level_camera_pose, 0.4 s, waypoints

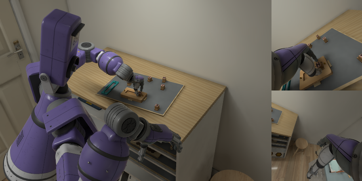R 20 632 526, 0 100 0, 91 0 42, 96, tips 15 -12 123, 21 106 124, 4 106 125, -13 107 122. L -47 906 1193, 0 100 1, -49 0 -87, 16, tips 15 -25 124, 15 -69 126, 6 -44 73, -10 -40 66. Base. Camera 961, -4 60 80, 100 7 0
R505658381500600500591500542096t500500500i500500500m500500500r500500500 L488727548500600501451500413016t500500500i500500500m500500500r500500500 B500500500

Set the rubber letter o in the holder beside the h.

L484720556500600501453501412017i500501500
